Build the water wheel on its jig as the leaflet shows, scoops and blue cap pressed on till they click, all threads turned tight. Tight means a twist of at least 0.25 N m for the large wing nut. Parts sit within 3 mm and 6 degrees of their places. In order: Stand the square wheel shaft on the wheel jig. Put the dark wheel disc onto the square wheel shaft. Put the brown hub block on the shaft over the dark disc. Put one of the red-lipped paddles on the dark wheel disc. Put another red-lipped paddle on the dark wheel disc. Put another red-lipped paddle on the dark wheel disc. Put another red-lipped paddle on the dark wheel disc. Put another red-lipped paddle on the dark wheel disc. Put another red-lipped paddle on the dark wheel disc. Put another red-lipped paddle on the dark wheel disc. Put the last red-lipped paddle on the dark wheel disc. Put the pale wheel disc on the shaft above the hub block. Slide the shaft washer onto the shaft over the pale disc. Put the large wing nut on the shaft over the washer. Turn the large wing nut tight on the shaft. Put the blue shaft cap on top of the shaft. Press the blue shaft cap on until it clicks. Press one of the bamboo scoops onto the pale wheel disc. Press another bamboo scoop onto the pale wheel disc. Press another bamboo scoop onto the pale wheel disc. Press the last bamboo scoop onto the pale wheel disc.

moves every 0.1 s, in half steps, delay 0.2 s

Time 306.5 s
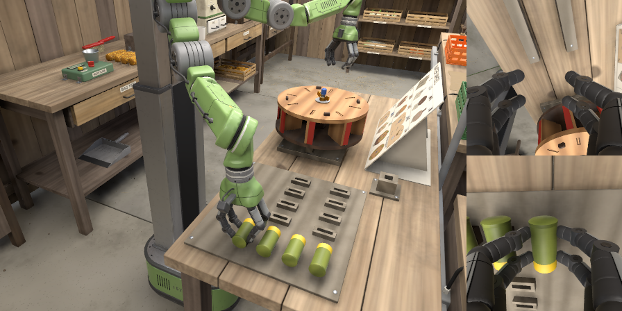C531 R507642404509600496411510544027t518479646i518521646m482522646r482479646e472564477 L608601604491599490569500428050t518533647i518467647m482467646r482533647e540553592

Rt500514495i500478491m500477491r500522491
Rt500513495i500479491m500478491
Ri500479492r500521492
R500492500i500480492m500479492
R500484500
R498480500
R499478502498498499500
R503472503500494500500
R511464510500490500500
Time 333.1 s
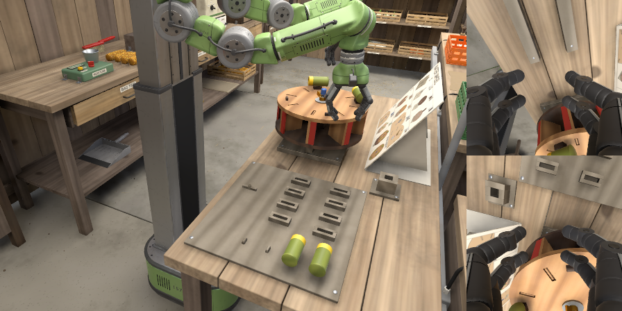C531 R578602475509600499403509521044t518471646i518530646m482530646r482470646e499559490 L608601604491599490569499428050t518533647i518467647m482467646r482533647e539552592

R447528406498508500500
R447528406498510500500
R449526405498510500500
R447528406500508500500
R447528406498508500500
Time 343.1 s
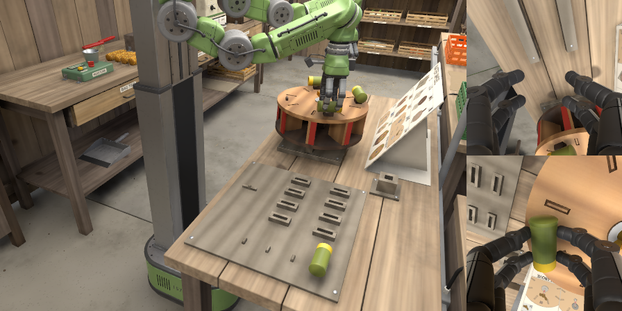C531 R573602499500600493507507599027t518479646i518521646m482521646r482479645e500562498 L608601604491599490569499428050t518533647i518467647m482467646r482533647e539552592

R496526501t500518493i500474489m500475489r500526489
R496518501t500521492i500472487m500472487r500529487
R496508501t500523490i500469485m500469485r500533485
R496498501t500525490i500467484m500468484r500534484
R496490501t500524490
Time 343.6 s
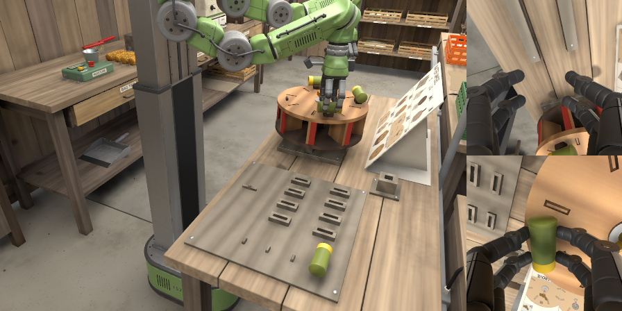C531 R573602499500600492507508599026t518478645i518520645m482520645r482478645e500563498 L607601604491599490569499428050t518533647i518467647m482467646r482533647e540552592

R496490501
Rt500523491i500468484m500468485r500532485
Rt500522491i500469485m500469485r500531486
Rt500521492i500470486m500470486r500530487
R498494499t500520492i500471487m500472487r500529488
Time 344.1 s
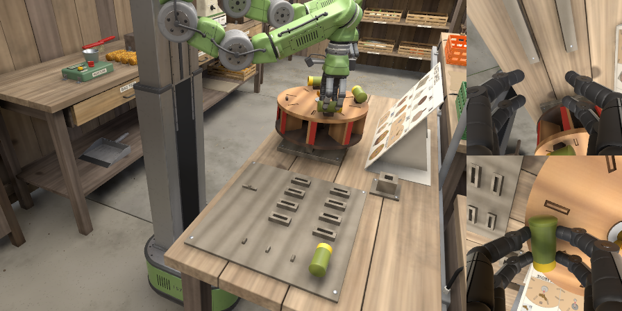C531 R573601499499600493507507599026t518479645i518520645m482520645r482479645e500562498 L608601604491599490569500428050t518533647i518467647m482467646r482533647e539552592

Rt500519492i500473488m500473488r500527488
R498498499t500518493m500474489r500526489
R498500499t500513495i500480492m500480492r500520492
R496500499t500505499i500493498m500493498r500507498
Rt500499500i500501500m500501500r500499500
Ri500501500m500501500
Rt500499500i500501500m500501500r500499500
Rt500498500i500502500m500502500r500499500
Rt500495500i500506500m500505500r500495500
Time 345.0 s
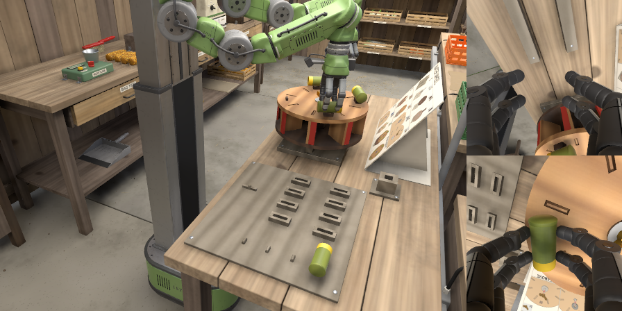C531 R573601499499600493507507599031t518476646i518522646m482523646r482476646e500562498 L608601604491599490569500428050t518533647i518467647m482467646r482533647e539552592

Rt500495500i500506500m500506500r500494500
Ri500505501m500505501
R498500499r500498501
R498498499
R498482500i500501500m500501500
R498468499
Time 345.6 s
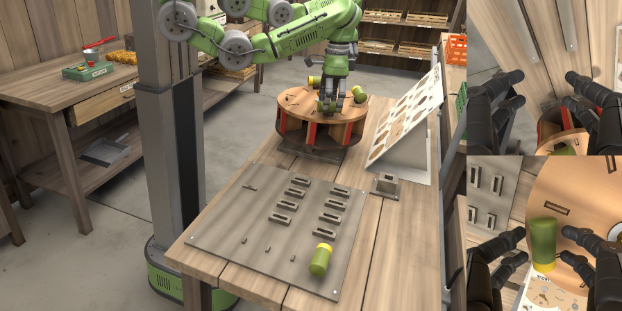C531 R573602499499600493507507599043t518471646i518529647m482529647r482470646e500562498 L608601604491599490569500428050t518533647i518467647m482467646r482533647e539552592

R495464495500498500500
R495466489500494500500
R491474469502490500500
R486486448502484500500
R482498424502478500500
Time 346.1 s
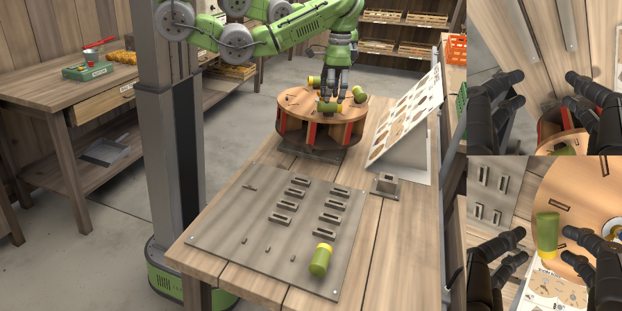C531 R573594498500600493504507600044t518471646i518530647m482530646r482470647e500558498 L608601604491599490569499428050t518533647i518467647m482467646r482533647e539552592

R478508409500476500500
R477516401500474500500
R476520399502472500500
R474524399502472500500
R475526401500472500500
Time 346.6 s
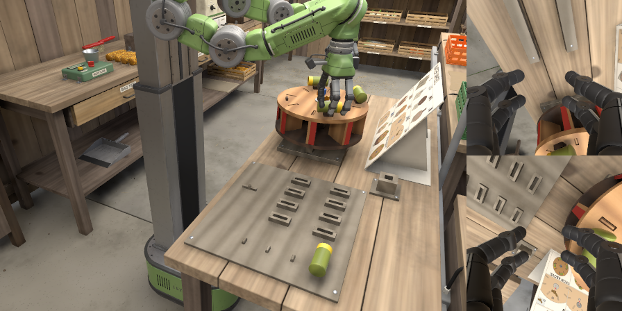C531 R568596472501600496480505598044t518471646i518530647m482530646r482470647e495558490 L608601604491599490569499428050t518533647i518467647m482467646r482533647e539552592

R475528401500472500500
R475530401500472500500
R475530403500472500500
R475532403500472500500
R475534403500472500500
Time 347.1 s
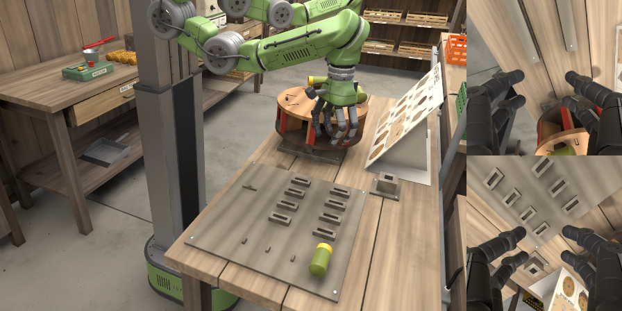C531 R562604445502600498455503589044t518471646i518530647m482530646r482470647e494560481 L608601604491599490569499428050t518533647i518467647m482467646r482533647e539552592

R475534403500472500500
R475534403498470500500
R476536405498472500500
R476538407500472500500
R476538405500472500500
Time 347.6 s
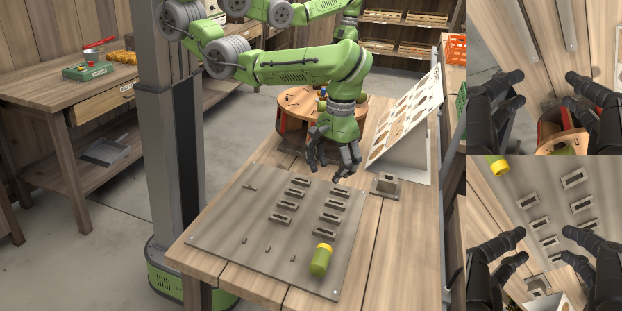C531 R556613422502600499434502575044t518471646i518530647m482530646r482470647e495560472 L608601604491599490569499428050t518533647i518467647m482467646r482533647e539552592

R476538405498472500500
R476538407498472500500
R478536415500474500500
R482534424500476500500
R486526442498482500500
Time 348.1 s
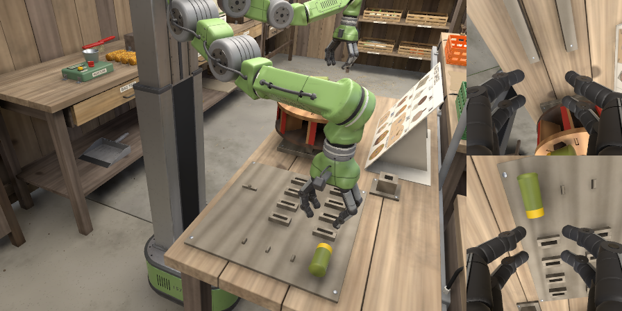C531 R549625394500600501416500553044t518471646i518530647m482530646r482470647e500554453 L608601603491599490569499428050t518533647i518467647m482467646r482533647e539552592

R489516462498488500500
R494506483
hold
hold
hold
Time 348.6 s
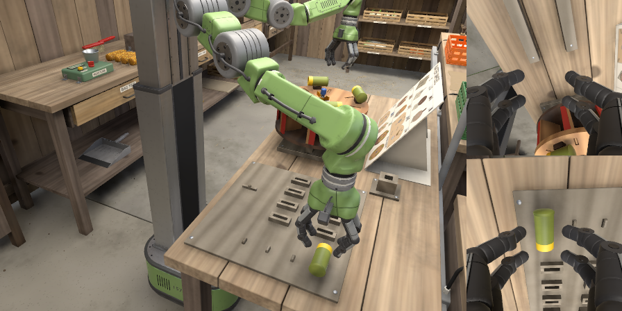C531 R547630384500600501411499545044t518471646i518530647m482530646r482470647e502550444 L608601603491599490569500428050t518533647i518467647m482467646r482533647e539552592

hold
R498514500
R498530500
R499540502
R499538502498498499500
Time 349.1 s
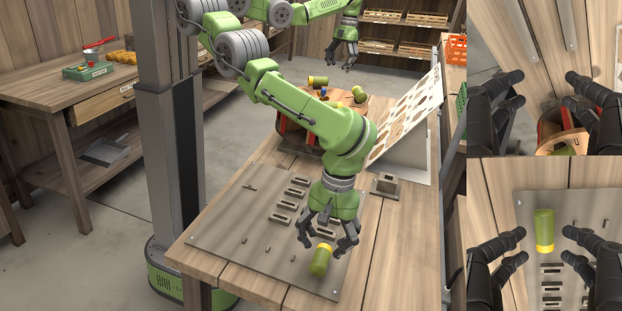C531 R547632384500600501411499545044t518471646i518530647m482530646r482470647e503550444 L608601604491599490569500428050t518533647i518467647m482467646r482533647e539552592

R499536502
R499530502
R499514502
hold
R498498500
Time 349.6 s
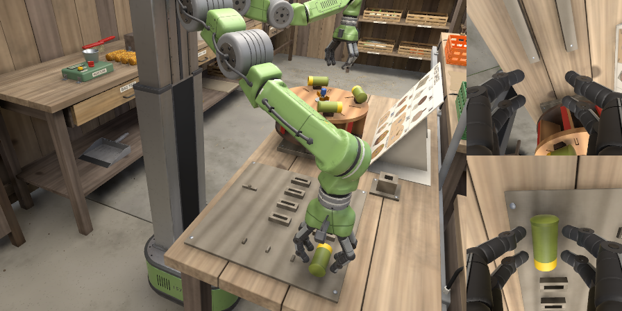C531 R547642385500600500410500544044t518471646i518530647m482530646r482470647e504550442 L608601603491599490569500428050t518533647i518467647m482467646r482533647e539552592

Rt500502501i500497500m500497500r500503500
Rt500504501i500495500m500495500r500506500
Rt500505500
Rt500506500i500495500m500495500r500506500
Ri500495500m500495500
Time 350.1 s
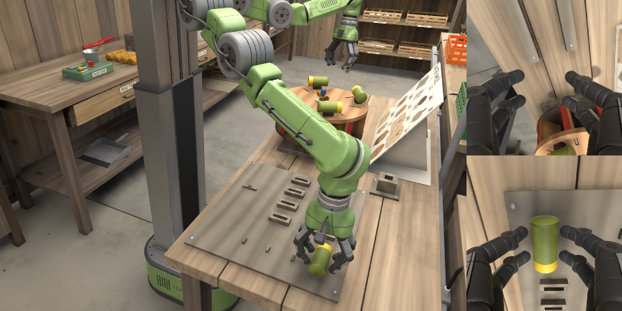C531 R547642384500600500410500544038t518473647i518527646m482527646r482474647e505549442 L608601603491599490569500428050t518533647i518467647m482467646r482533647e539552592

Rt500503499i500496499m500496499r500505499
Rt500510496i500486495m500486495r500515494
Rt500516493i500477491m500477491r500524490
Rt500515494m500478492
Rm500478492
Rt500515495i500477491m500477491r500523491
